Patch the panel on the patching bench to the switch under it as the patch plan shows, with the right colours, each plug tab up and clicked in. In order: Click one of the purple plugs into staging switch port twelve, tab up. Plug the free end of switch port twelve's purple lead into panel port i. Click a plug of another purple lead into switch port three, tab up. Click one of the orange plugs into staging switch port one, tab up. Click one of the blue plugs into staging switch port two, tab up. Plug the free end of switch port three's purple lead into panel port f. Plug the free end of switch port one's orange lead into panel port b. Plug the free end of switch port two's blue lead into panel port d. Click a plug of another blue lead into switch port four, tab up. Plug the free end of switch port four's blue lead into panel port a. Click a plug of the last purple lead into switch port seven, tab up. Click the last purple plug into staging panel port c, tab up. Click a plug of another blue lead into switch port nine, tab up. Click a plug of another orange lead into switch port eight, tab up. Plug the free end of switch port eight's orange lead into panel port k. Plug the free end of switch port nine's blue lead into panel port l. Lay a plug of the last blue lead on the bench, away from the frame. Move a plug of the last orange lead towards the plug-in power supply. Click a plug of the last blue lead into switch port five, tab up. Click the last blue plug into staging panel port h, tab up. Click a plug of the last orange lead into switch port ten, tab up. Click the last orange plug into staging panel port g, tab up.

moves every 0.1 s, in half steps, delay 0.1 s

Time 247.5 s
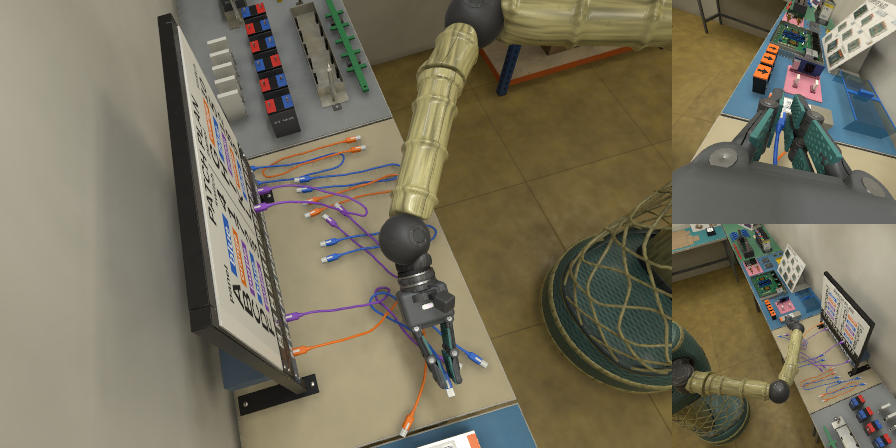C562 R522694283521544413403500477013e551654446

R506446502500526500500
R508456500500520500500
R508466498500518500500
R506466498500518500500
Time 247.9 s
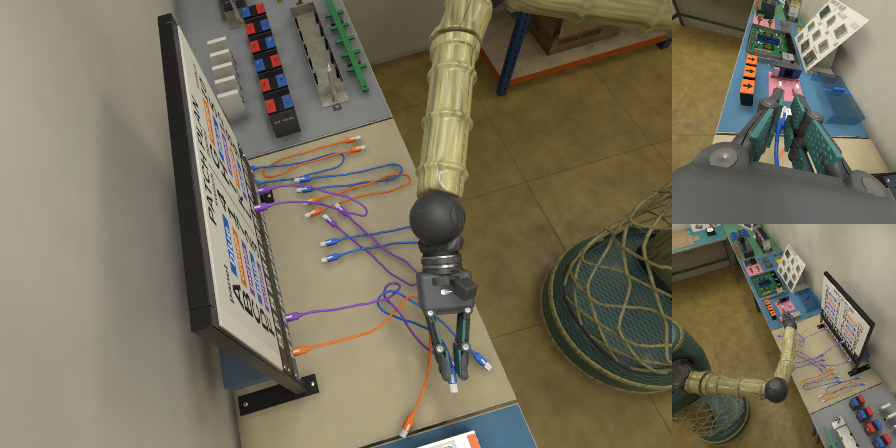C562 R524682283503543410400500497013e552636450

R506464498500516500500
R508464498500516500500
R508466498500516500500
R508468496502516500500
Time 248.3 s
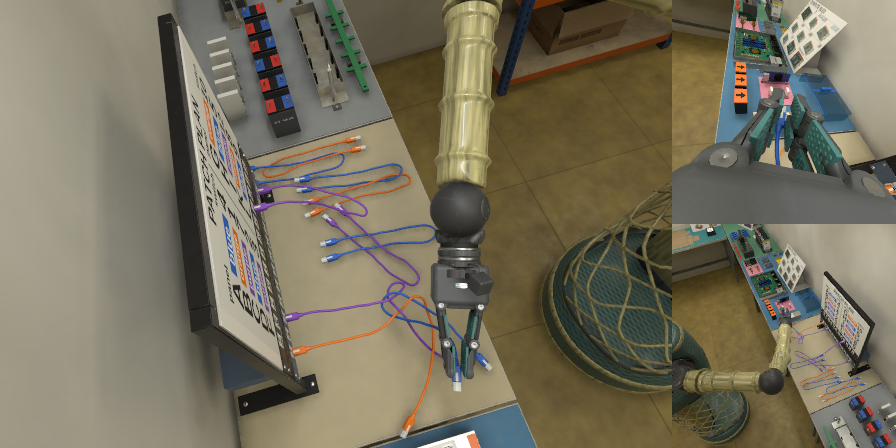C562 R525674283490541410401500511013e557608445

R506466498502516500500
R504466500502518500500
R504468500500518500500e550386446
R506464498500518500500e552398444
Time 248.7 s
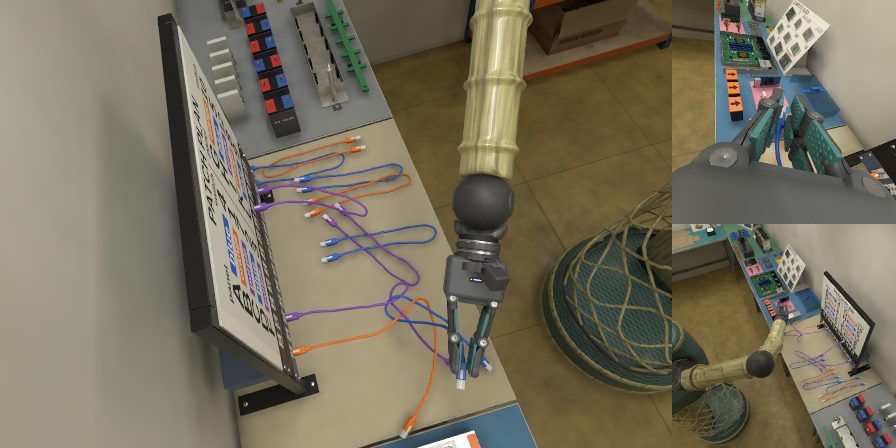C562 R526667283479541411403500523013e566583434

R508452496500524500500e570382430
R510436494502532500500e592366418
R512424494502538502500e610364410
R516414494502544502500e628368402
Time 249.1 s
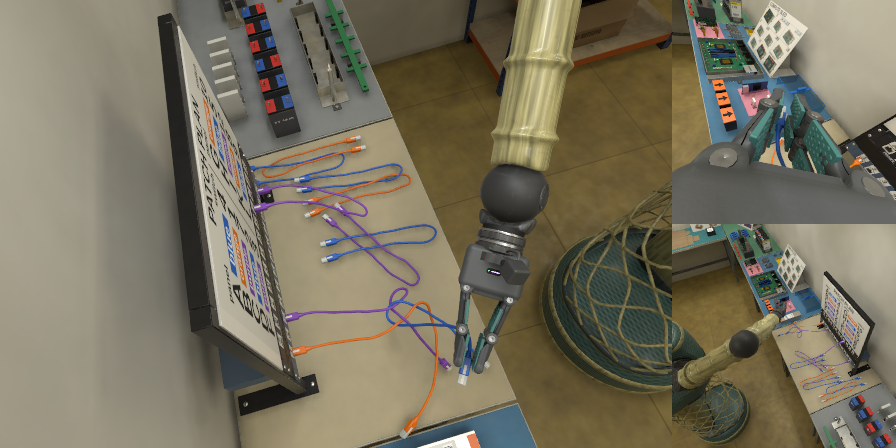C562 R528656283463541417409501541013e583558420

R514408494500548502500e642376398
R514406492500550502500e650392396
R516406490500550502500e654410398
R514412492500548500500e650430402
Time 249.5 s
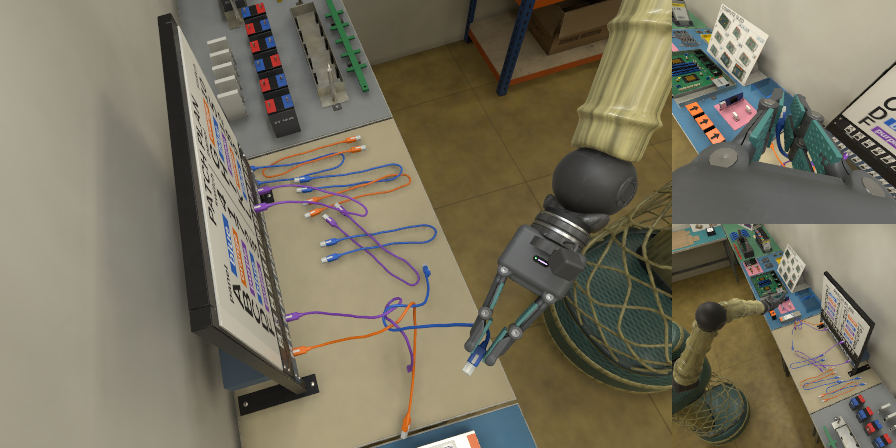C562 R530636282436539434428500569013e612535400

R512420494500546500500e640448408
R498442506500546500500e616468412
R480470524500550500500e602484402
R462496540500550502500e566502406
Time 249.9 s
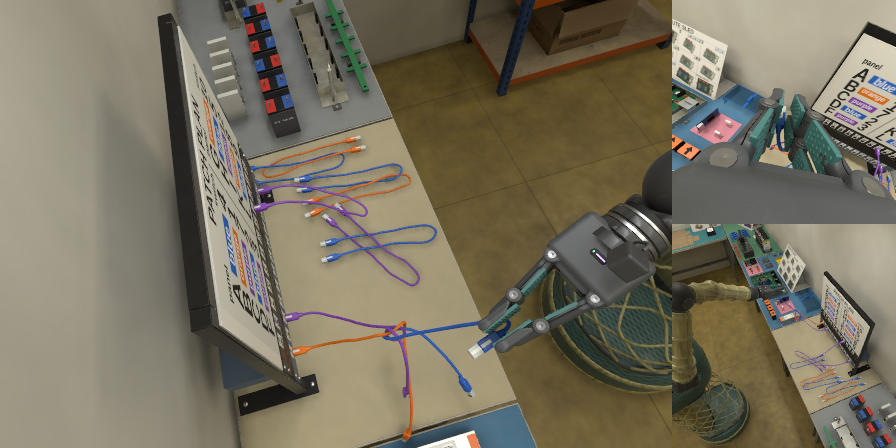C562 R530622283419539455452500587013e632528387

R450516552500550502500e512514434
R444528558502552500500e482524442
R440532562502552500500e466528448
R440532558500550502500e440534466
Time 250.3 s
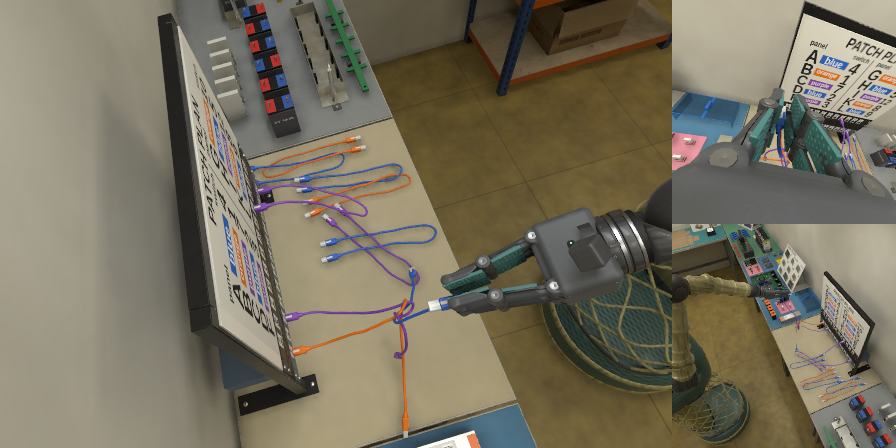C562 R518624296407537492492500600013e636531370

R440532556500550502500e432538468
R438544554502542500500e440540462
R440554546502528500500e446540462
R448574530500504502500
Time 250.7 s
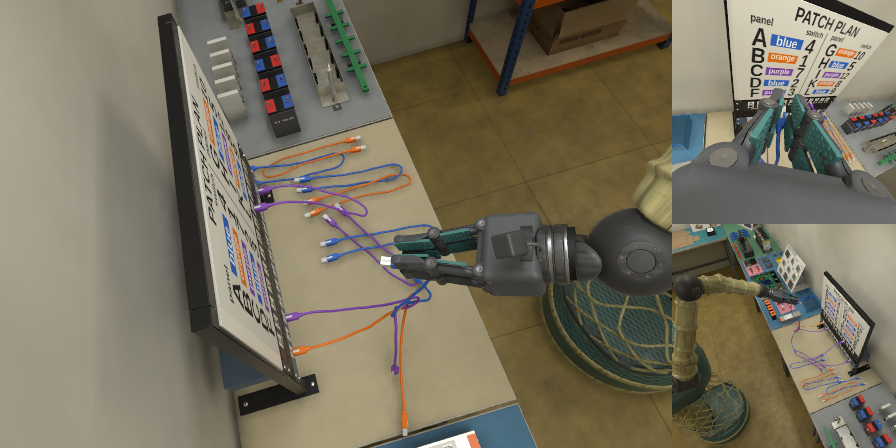C562 R507629308409536520522500598013e626537365

R452596514500478502500
R456612504500462500500
R458616500500454500500
R460618498500452500500
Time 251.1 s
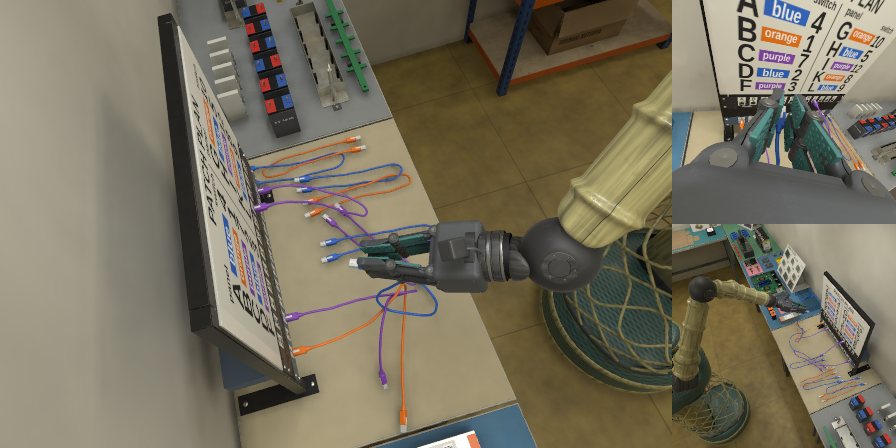C562 R496647313407534513513500599013e614544363

R460620498500452500500
R458618498498452500500
R456620498498452500500e368590598
R456614492498464500500e378604588
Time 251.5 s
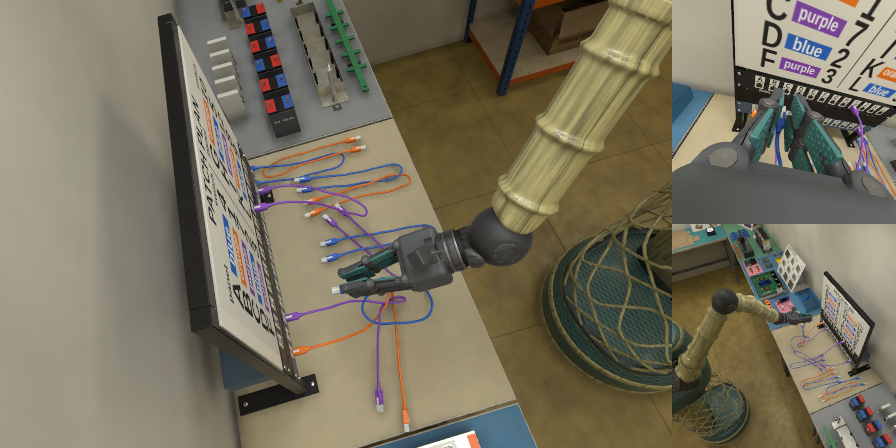C562 R485673314408533478477500597013e584561381

R458604482e388616574
R456586478500502500500e414606536
R456568474500512500500
R460554472500512500500
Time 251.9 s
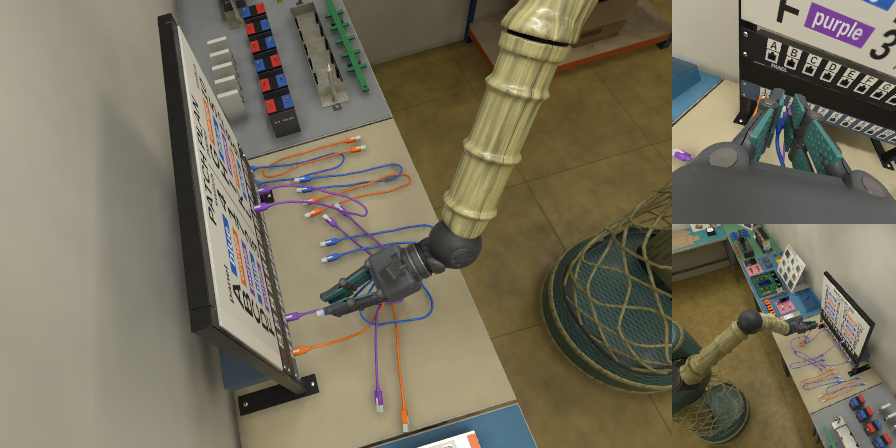C562 R474693311410532471470500595013e567582388

R466544472500506500500
R470534480
R480524486
R492514490
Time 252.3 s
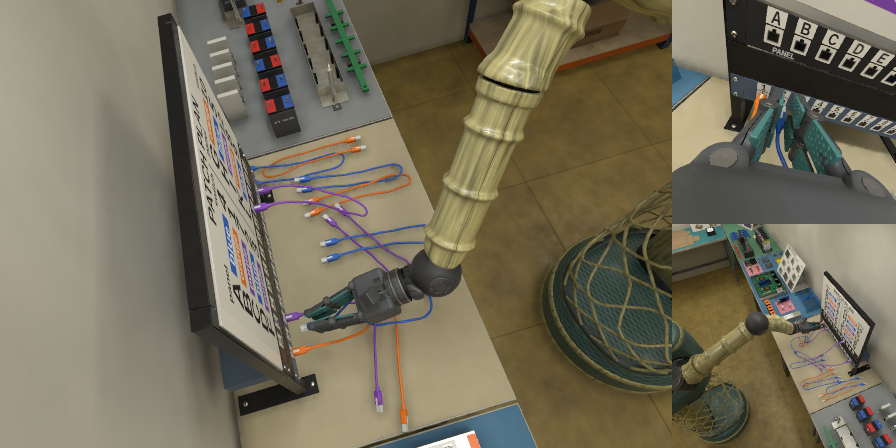C562 R467700307408532476474500597013e564589383

R500506492
hold
hold
hold
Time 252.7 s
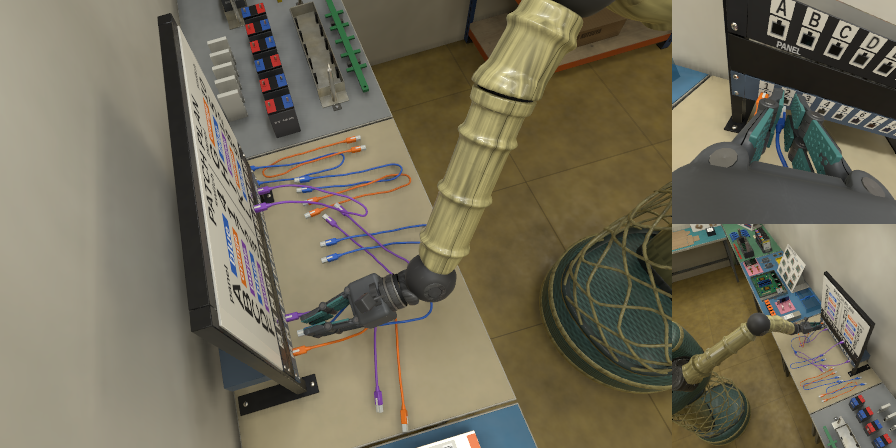C562 R466702306409532475474500596013e563591382

R500500500
hold
hold
R494500500
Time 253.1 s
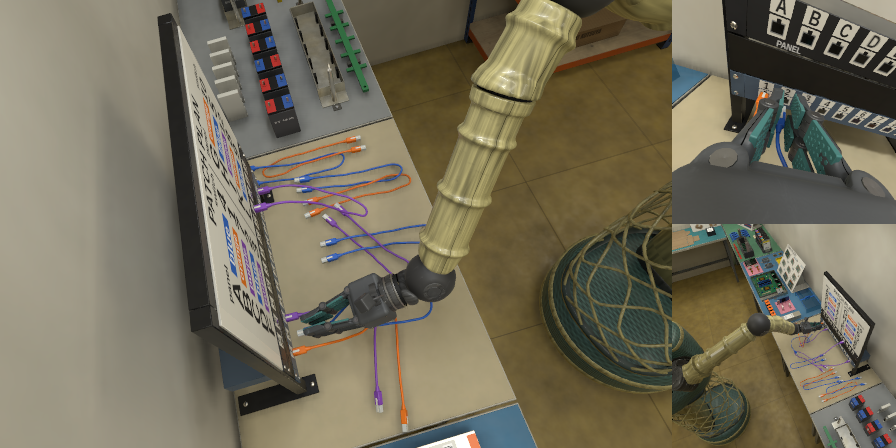C562 R466702306409532475474500596013e563591383

R488500500
R488500500
R492500498
R492500496
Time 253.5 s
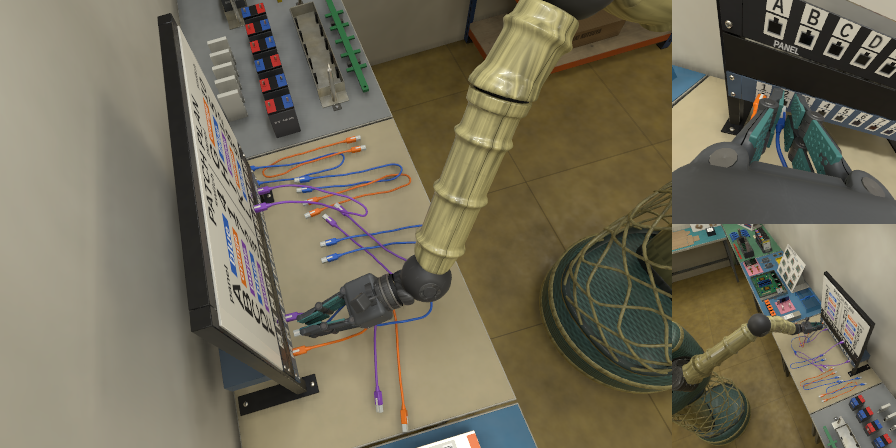C562 R464702306409532475474500596013e562592383

R490498496e502502490
R490500496
R490498496
R488498498
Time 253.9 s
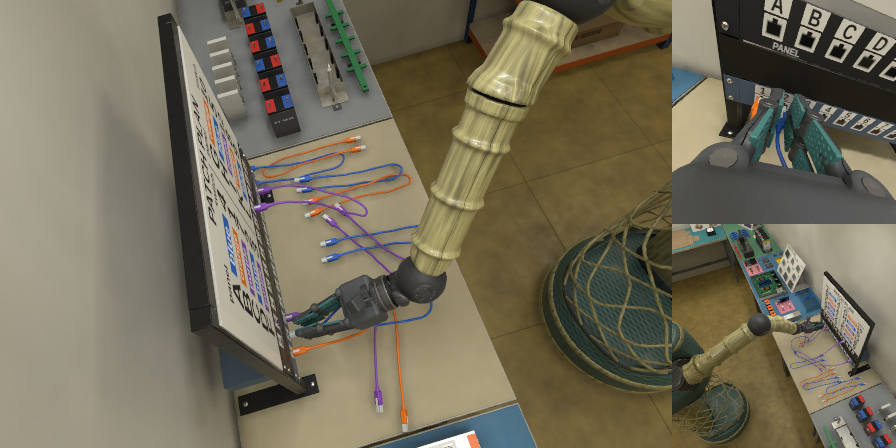C562 R462702305409532475473500596013e562593381

R488500498
R492502498
hold
hold
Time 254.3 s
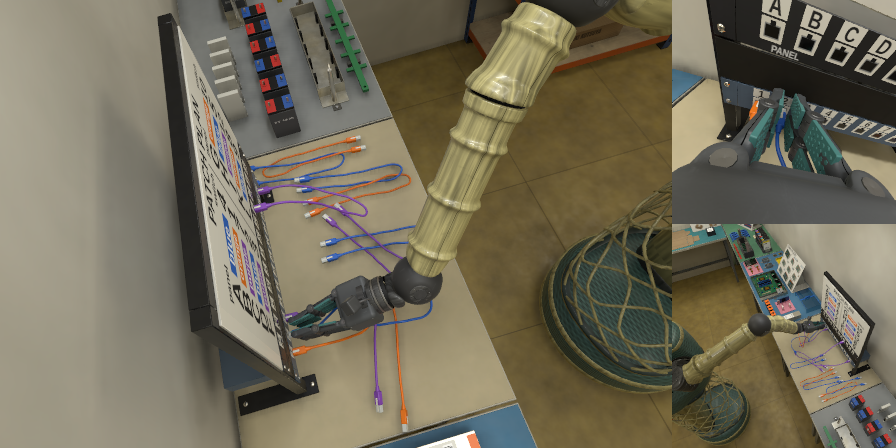C562 R460702305409532475474500596013e562593381

R484500494500500498500
R474500492500500496500
R472502492
R474504492500500502500
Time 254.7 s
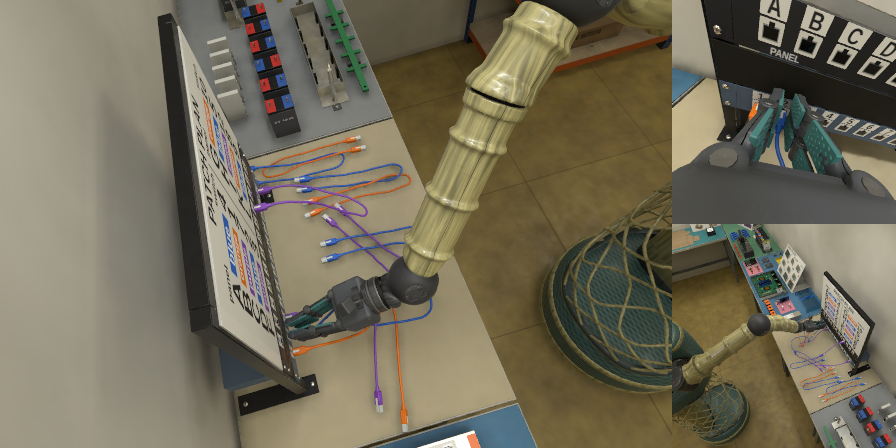C562 R458702304410535475473500596013e562593381

R478504494
hold
R480504494
hold
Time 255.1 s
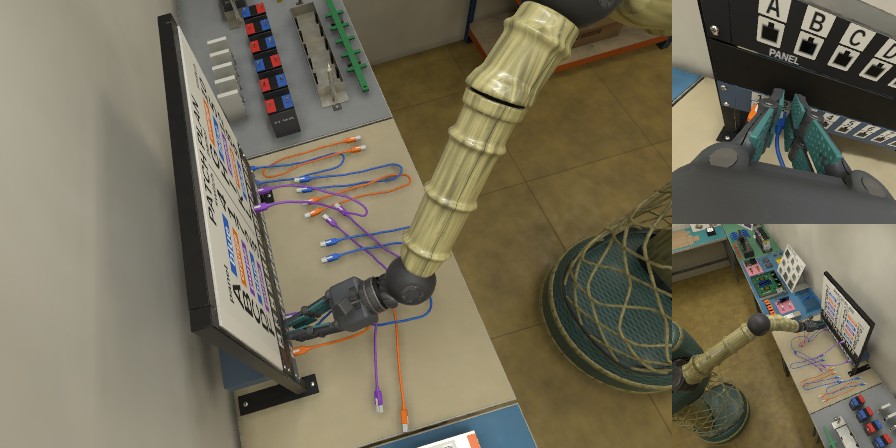C562 R458702304410536475474500596013e562593380

hold
R492502496
R500500500
R504500500
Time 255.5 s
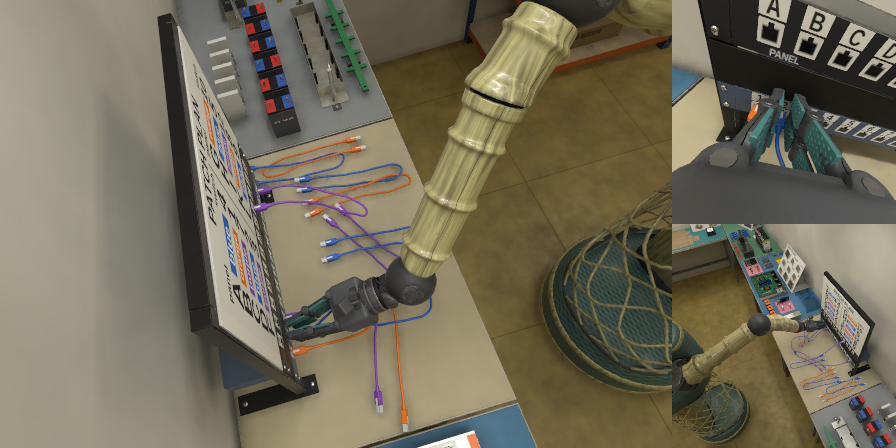C562 R458702304410535475474500596013e562593380

hold
R502498502
hold
hold
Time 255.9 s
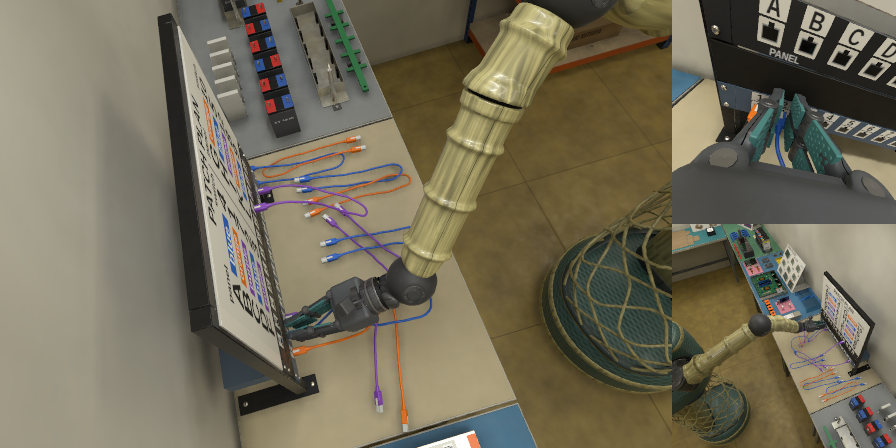C562 R458702304410534475473500596013e562594381

R502498502500502500512
hold
hold
hold
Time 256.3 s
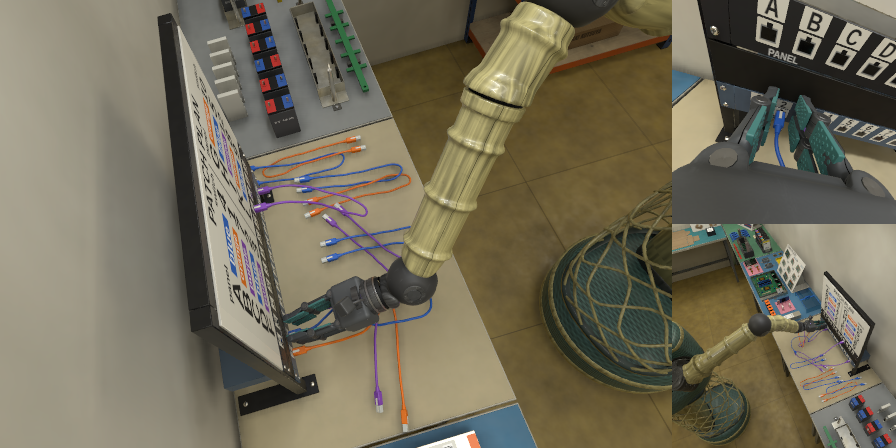C562 R458702305409534476474500597025e562593381

hold
R502500496
R502500496
hold
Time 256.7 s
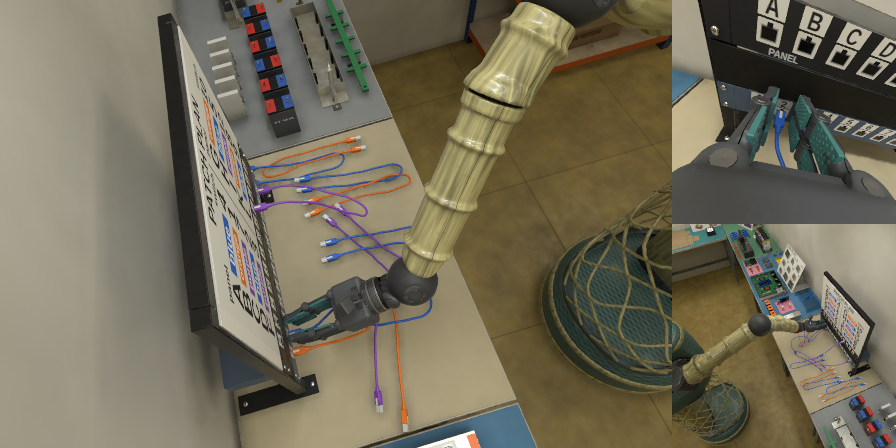C562 R459702304409534476474500597025e562593381

hold
R508492502e506490498
R516486504e510480502
R528478508e512472508
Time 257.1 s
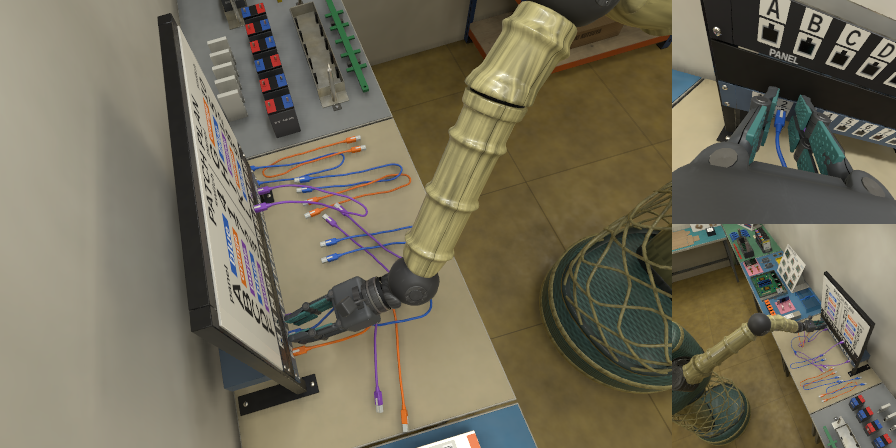C562 R460701305409535476474500597025e562593381

R536474510e514466514
R536476512500498500500e514466518
R534476516500494500500
R536478536500484500500
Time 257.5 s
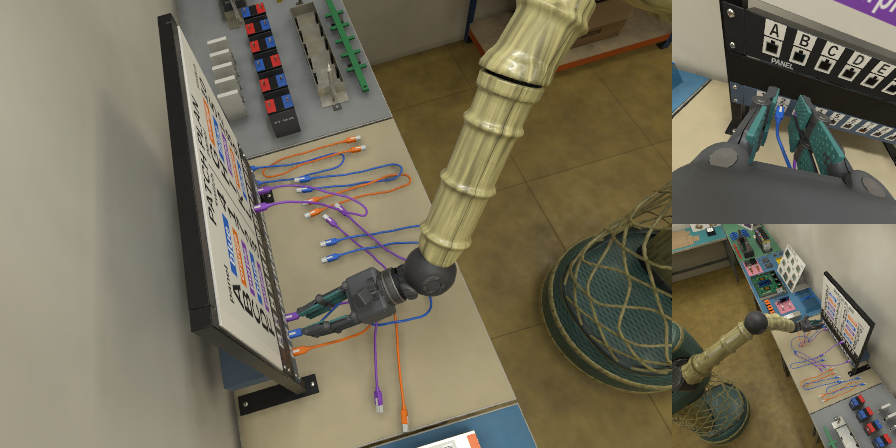C562 R468696307410534474472500596025e566585385

R538476556500472500500e498470610
R532482568500464498500e496478628
R522488568500460498500e492498646
R516494562500460500500
